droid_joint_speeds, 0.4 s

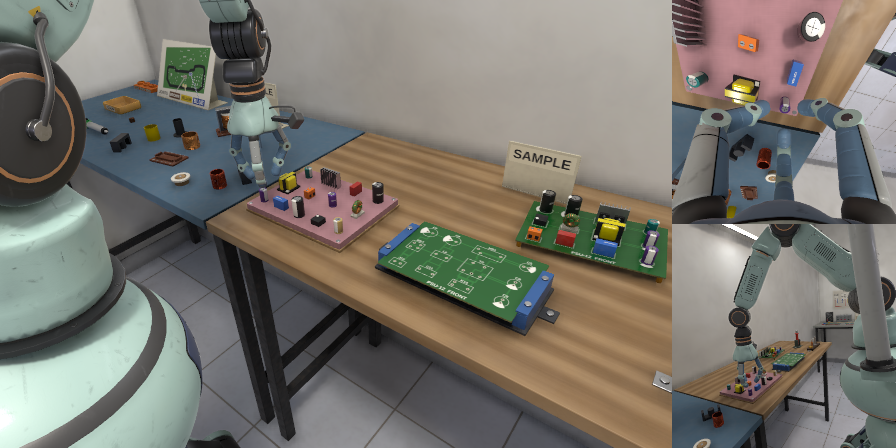R joints -36 34 113 -11 27 -131, 347 272 78, 0 0 -100, -100 6 0, 37, tips 0 -27 147, 23 13 147, -23 13 147. Torso joints 275. Base. Camera -7 -439 467, 49 67 -55, 78 -62 -6

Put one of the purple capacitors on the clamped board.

[-0.01, 0.15, -0.03, -0.02, -0.10, 0.05, 0.87, 0.000, 0.015, -0.001, -0.011, -0.006, 0.000, 0.011, -0.006, 0.000, 0.000, 0.000, 0.000, 0.000]
